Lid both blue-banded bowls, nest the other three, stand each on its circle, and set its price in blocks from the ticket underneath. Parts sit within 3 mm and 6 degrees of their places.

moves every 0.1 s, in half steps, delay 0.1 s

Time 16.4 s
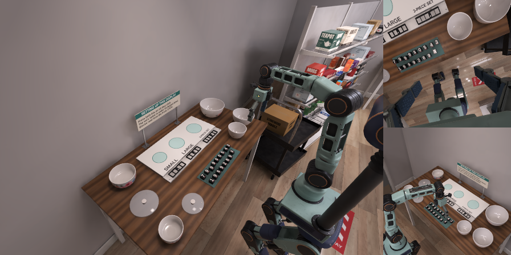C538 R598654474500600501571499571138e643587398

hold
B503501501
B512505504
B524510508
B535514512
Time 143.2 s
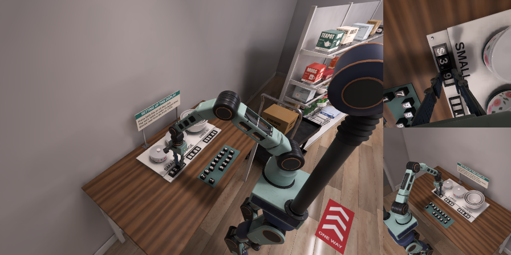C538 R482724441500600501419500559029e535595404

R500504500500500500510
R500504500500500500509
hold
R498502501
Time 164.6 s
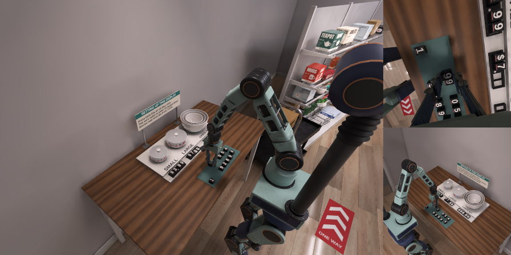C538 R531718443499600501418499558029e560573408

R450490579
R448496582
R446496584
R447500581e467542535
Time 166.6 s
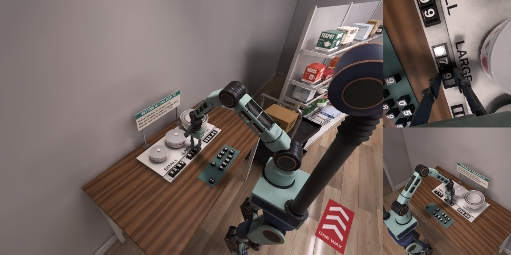C538 R509725477500600500419500559038e545594426

hold
hold
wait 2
R502472499
R507448493
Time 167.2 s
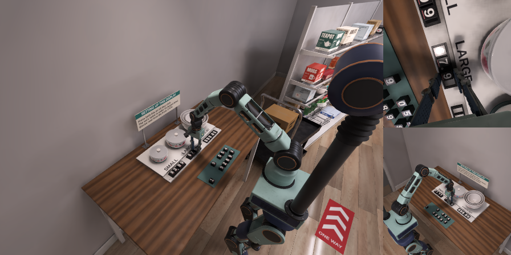C538 R509726477500600501419499559038e545594427

R532458468
R559484439500500500503
R572498426e532450461
R573500425
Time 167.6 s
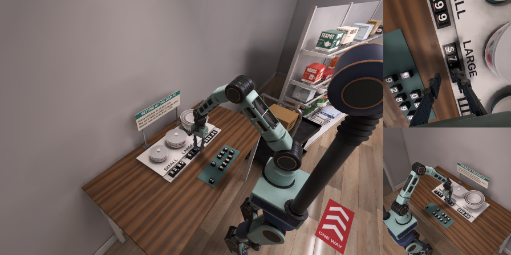C538 R516718470499600501419499559040e551585421

R572504426
R571506429
R557506440
R542504454498498497500
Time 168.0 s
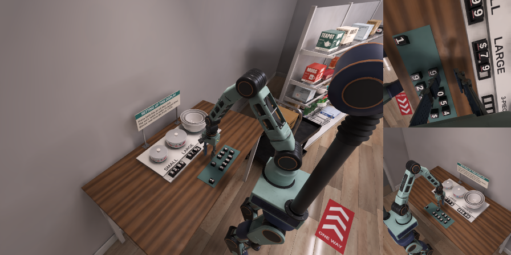C538 R532719454499600501419498559041e559575415

R523502476
R507502493499500498500
hold
R500500500
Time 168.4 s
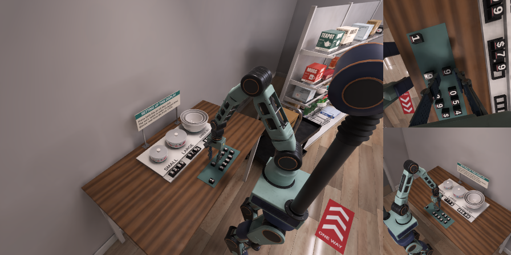C538 R538719448500600501419499558041e562573413

R500502500
R500516500
R501530502
R501534502
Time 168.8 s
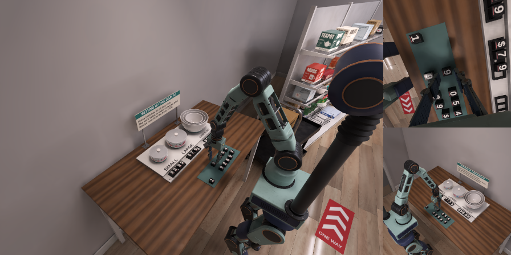C538 R538721448500600501419500559041e561574414

R500530500500500500484
R500520500
R500508500
hold
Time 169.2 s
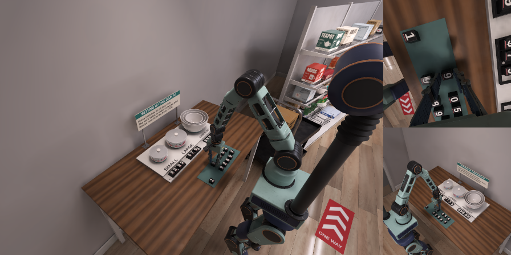C538 R538727448500600501419500558033e558578418

hold
hold
R500500500500500500496
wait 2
R498468501
R495438508e527468460
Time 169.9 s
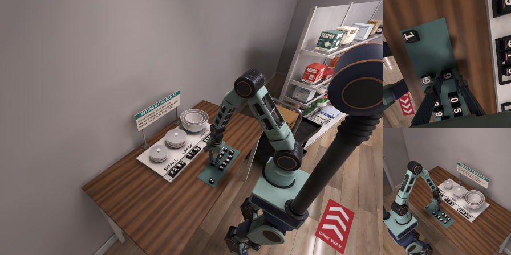C538 R538727448500600501419500559029e558578418

R476444537
R451468569
R437486587
R436494590
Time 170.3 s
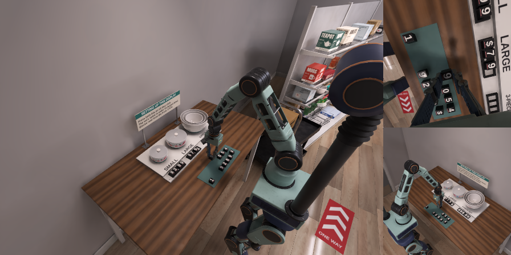C538 R532717456500600500419500559029e560575414

R437496592e463544540
R436500590e465548539
R447512574e470548538
R462520552e477542531
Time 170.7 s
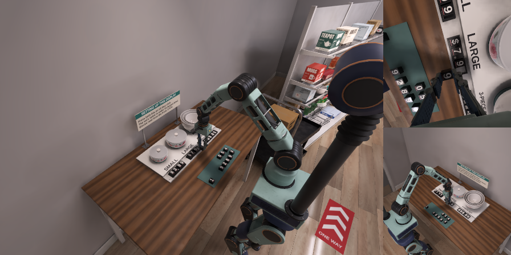C538 R518715476501600500419501559029e552585423

R479514527502502503500e490522518
R494504509e499506506
R500500500501500502500
hold
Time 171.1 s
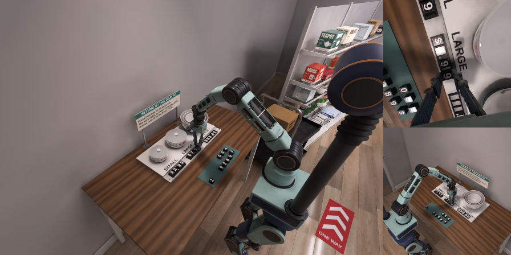C538 R513718483500600500420500559029e549591428

hold
hold
R500516500
R501532502
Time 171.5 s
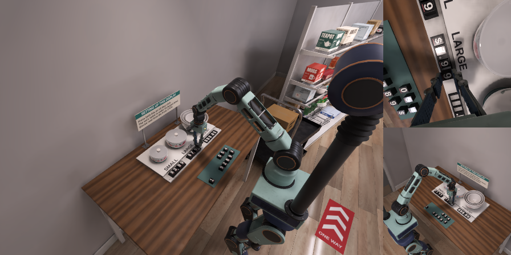C538 R513718483500600501419500559029e549591428

R501534502
R500526500
hold
R500504500500500500510
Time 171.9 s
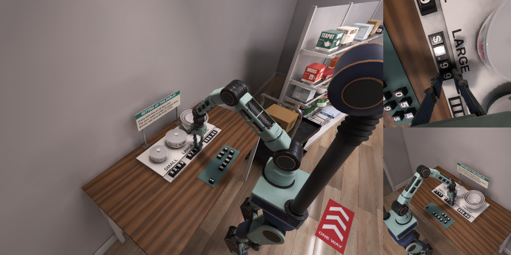C538 R513725483500600500419500559029e547594430

R500502500500500500509
R500504500
hold
hold
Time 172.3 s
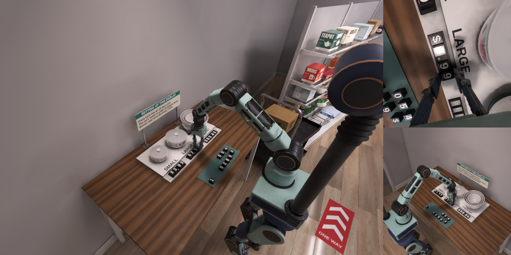C538 R513726483500600500419500559038e547595430

hold
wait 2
R503474501500502500500
R507450500500506500500
R522458498500518500500
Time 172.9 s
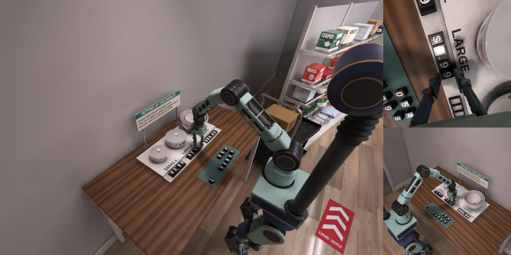C538 R513722483500600501420499560038e548594430

R537482495500530500500
R546494495500536500500
R545498493500538500500e506486487
R545500493499538498500
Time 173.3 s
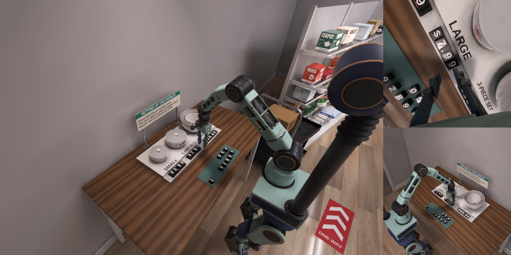C538 R522718482500600501436499576038e551588427

R545500493499536498500
R545500493500536500500
R545500493500536500500
R545500493500536500500
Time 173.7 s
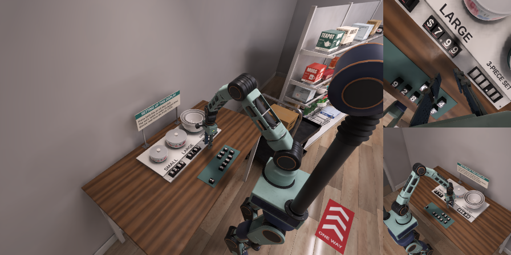C538 R532718481500600501460499592038e553585425

R546502495499536498500
R546502495499538498500
R543500494500538500500
R545500493500536500500
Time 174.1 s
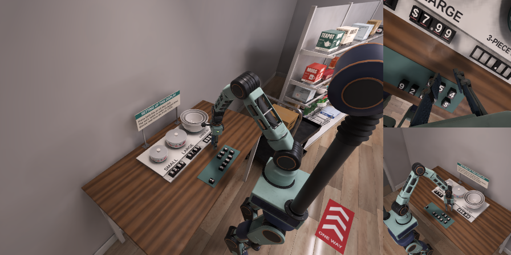C538 R542718479500600500488500599038e556582424

R545502493499536498497
R543502494499536498500e501496494
R545502493500536500500e502496496
R547502492502536499500
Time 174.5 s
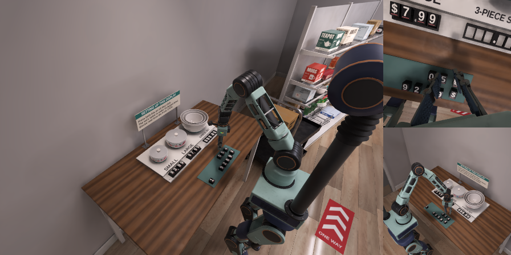C538 R552719478500600500515500599035e558581423

R546502495502536499500
R543502494500536500500
R545502493499538498500
R545502493499536498500
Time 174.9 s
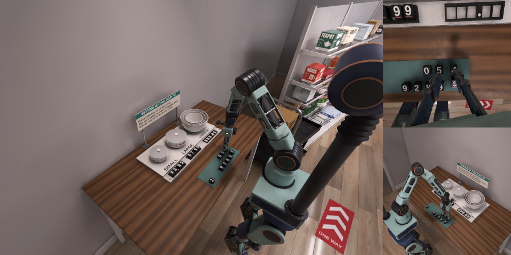C538 R562719476500600501542499591035e560579424

R545502493500536500500
R543500494500534500500
R535500495500528500500
R519502497500516500500
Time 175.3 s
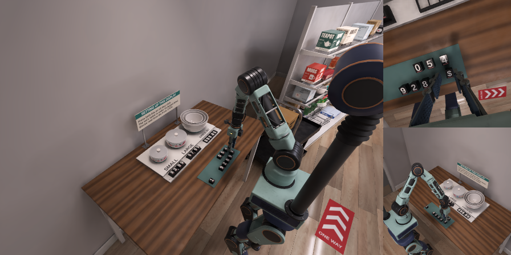C538 R571719475500600501565500576035e562578425

hold
R500500500
hold
R500502500
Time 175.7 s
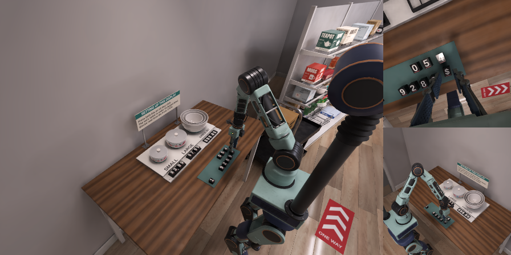C538 R573719475500600501568500573035e563578425

R500516500
R500530500
R500534500499498498500
R500532500500498500484
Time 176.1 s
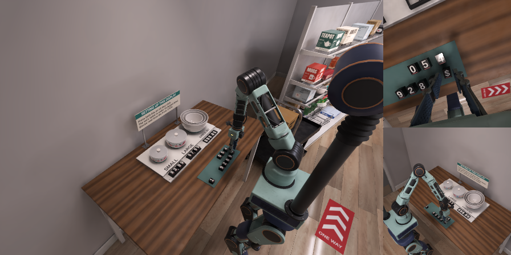C538 R573724475500600500568500573035e562580428

R500518500
R501506502
R500502500
hold
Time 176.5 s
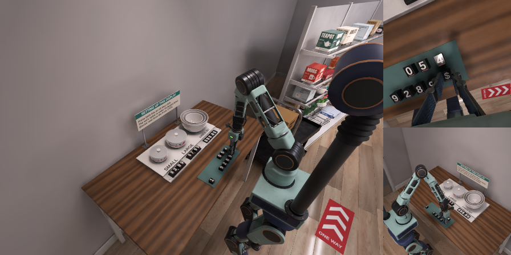C538 R573727475500600500567500574023e562582431

hold
R500502500500500500495
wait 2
R500470500e496486474
R493442504e496474453
R464446522500498500500
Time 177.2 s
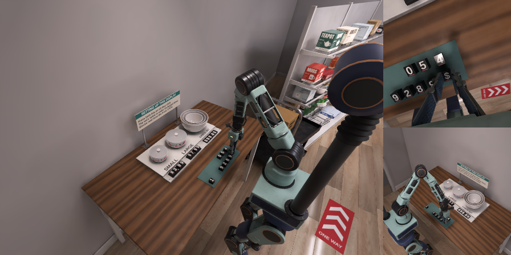C538 R573725475500600501567500574023e562581429

R436466545499494498500
R419484558499494498500
R412492563500494500500
R409496562501494502500
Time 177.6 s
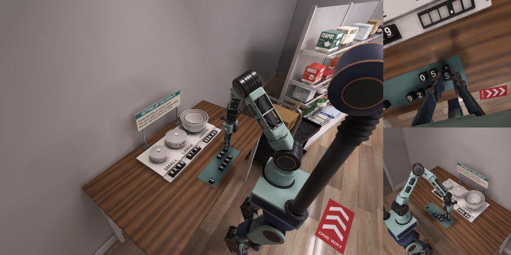C538 R561716483501600500565500576023e556582424

R409498562501494502500e460546516
R411500561501492502500e461550517
R412504560501492502500
R429512549
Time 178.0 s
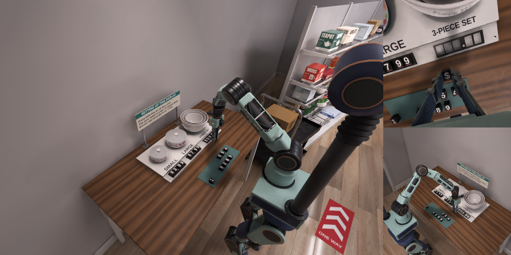C538 R541715497501600500561500579023e547593428

R448518538501498502500
R472514520502498503500
hold
hold
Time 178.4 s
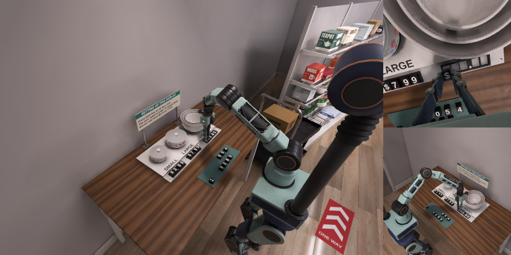C538 R529718505501600500559500581023e543601433

hold
R501518502
R501532502
R501532502
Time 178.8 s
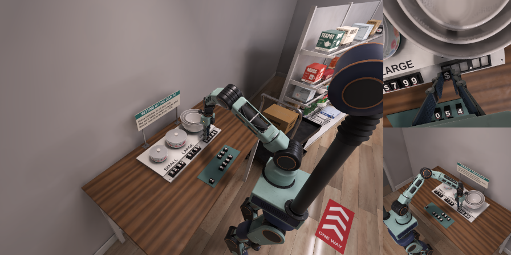C538 R529720505500600500559500581023e544602433

R500524500
R500514500
R500506500500500500510
R500504500500500500509
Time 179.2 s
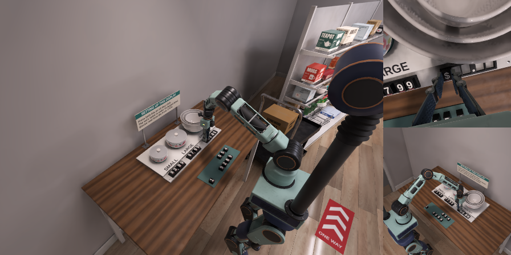C538 R529725505500600500559500581023e543605435

hold
hold
R500500500
hold
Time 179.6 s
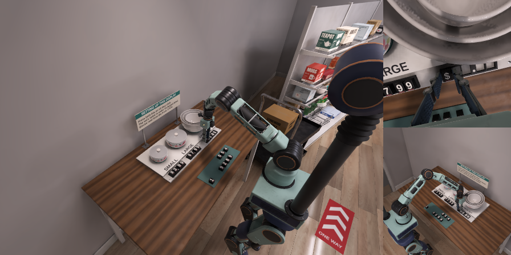C538 R529726505500600500559500581032e543605435

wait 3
R503474493500494500500
R507452484500488500500
R512458471500478500500e511460472
R517478459500468500500
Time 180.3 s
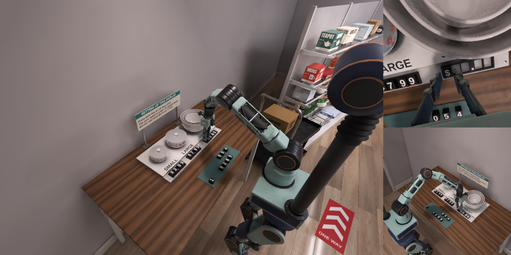C538 R530720504500600501555500583032e544600433

R520492452500462500500
R522498453499462498503
R523502455499464498500
R521502454500464500500
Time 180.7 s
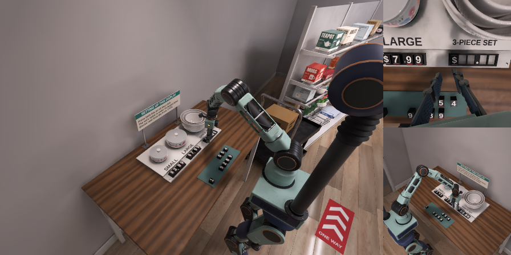C538 R534717494500600501531499595032e548592427

R522502453500464500500
R522502453499464498504
R522502453499464498500
R521502454500464500504
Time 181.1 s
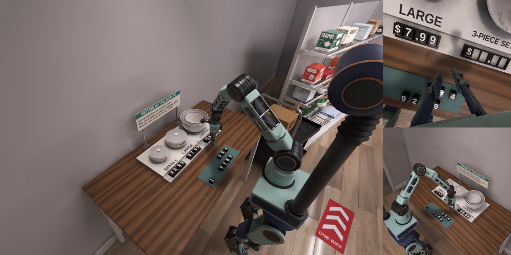C538 R539718483500600501503499600033e553585424

R522502453500462500500
R522500453499464498500e519478486
R521500454497464499500e518480487
R521502451497464499500
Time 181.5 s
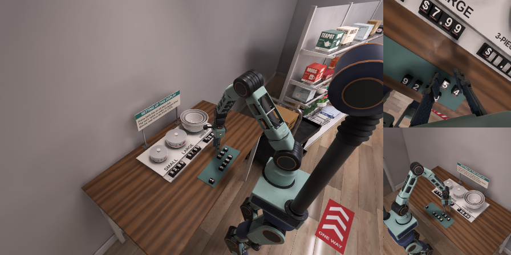C538 R544718473500600501476499597037e558579421

R522502453500464500500
R522502453500464500503
R522502453500464500500
R522502453499464498504
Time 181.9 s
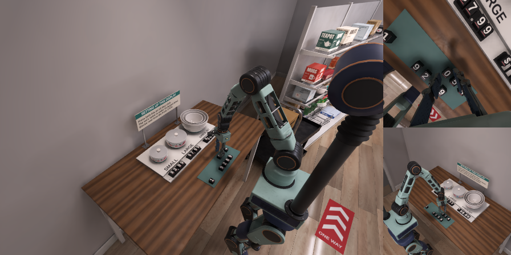C538 R549719462500600501449499586037e564574419

R522500453499464498500
R521502454498464501500
R519502459498468501500
R516500466500474500500
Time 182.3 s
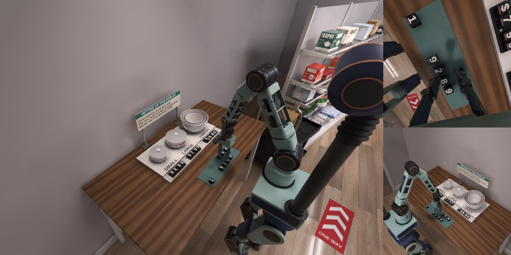C538 R554719452499600501427499569041e569571417

R508500479499484498500
hold
hold
R501500502500500500500
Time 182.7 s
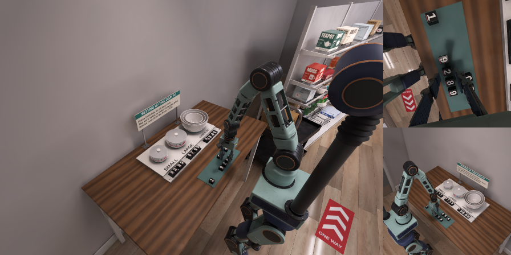C538 R556719447500600500419500559041e571569416

hold
R500504500
R499516498
R502530499500502500500
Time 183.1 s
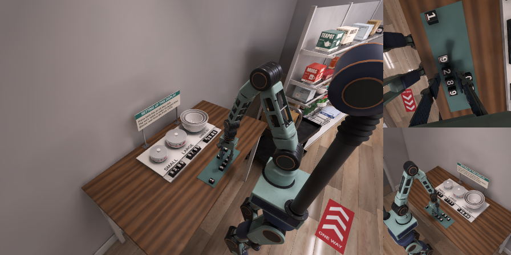C538 R556720447500600500419500559041e571569416

R503534501
R500530500500500500483
R500520500
R500508500
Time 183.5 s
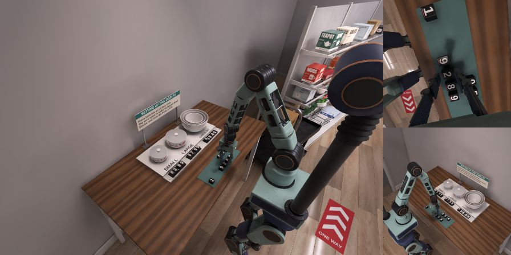C538 R556726447500600500419500559041e568573422

hold
hold
hold
hold
R498468501
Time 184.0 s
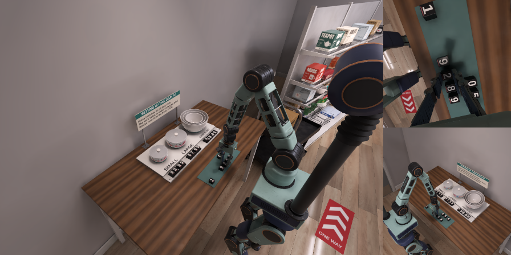C538 R556727447500600501419500559029e567574423

R496440509
R486446542e510482468
R474470578e488506503
R464488601
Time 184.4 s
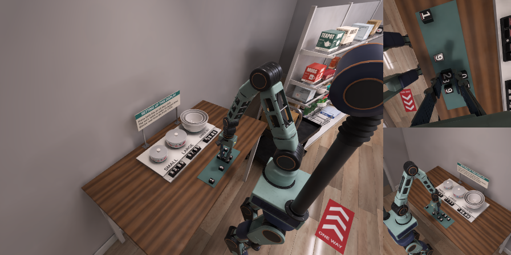C538 R554717453500600501419499559029e571570416

R463494606
R465496605
R464498603
R463498606
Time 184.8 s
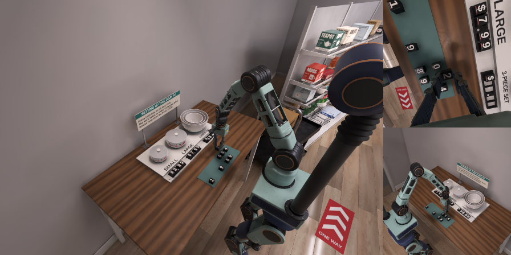C538 R546716476501600500419501559029e566576425

R463496606e477546545
R463498606e478552547
R464504601e482556549
R469512586e485554547
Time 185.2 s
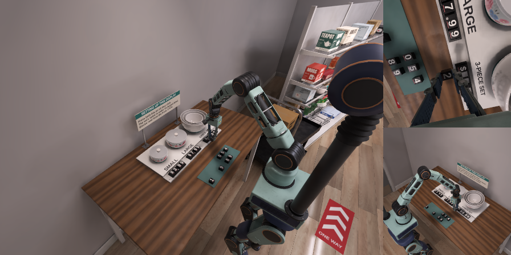C538 R537715499501600500419501559029e560587436

R478518563e490544537
R488514534e496524519
Re498506504
R498498501
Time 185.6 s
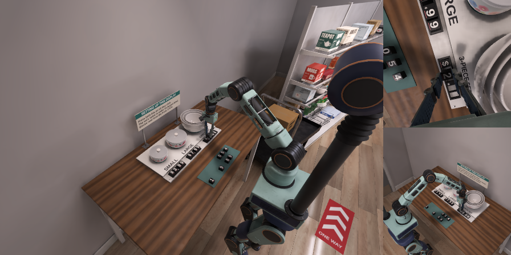C538 R533718511501600500419500559029e558597444

hold
R500502500
R500516500
R500532500
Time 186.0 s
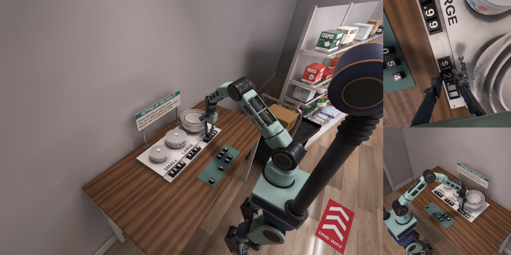C538 R533719511500600501419500559029e558597444

R501534502
R501524502501500502500
R500512500
R499504498500500500510
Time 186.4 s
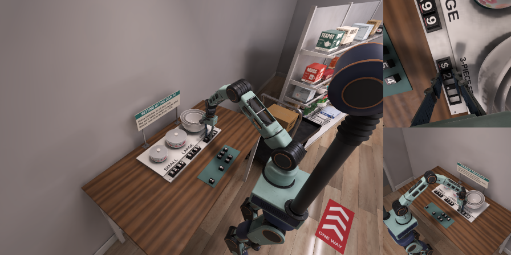C538 R534725511500600501419499559029e557600447

R499502498500500500509
R500502500
R500502500
hold
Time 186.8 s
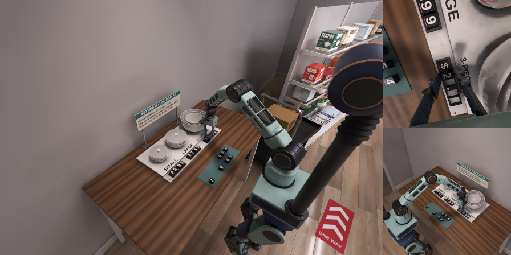C538 R533725511500600501419499559038e557600447

hold
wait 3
R502472499
R507448493
R534458467
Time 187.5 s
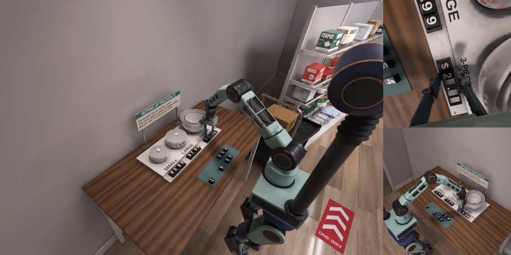C538 R533723511500600501419499559038e557599446

R561482440500498500503
R573498428e528446466
R573502425499498498500
R572506426499498498500
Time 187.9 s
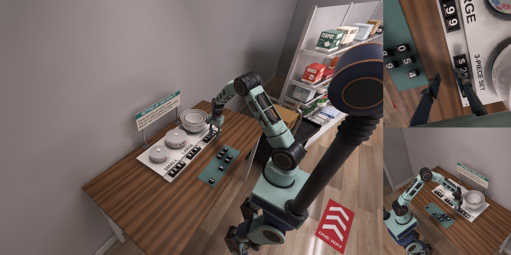C538 R545718500499600501419498558041e564587439

R572506431499498498500
R563504439
R546504452497498499500
R524502475
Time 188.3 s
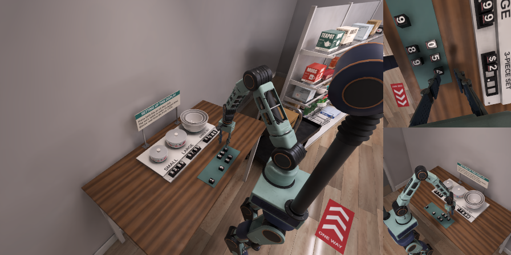C538 R560719485500600502418499557041e571578434

hold
R500500500499500498500
hold
R500504500
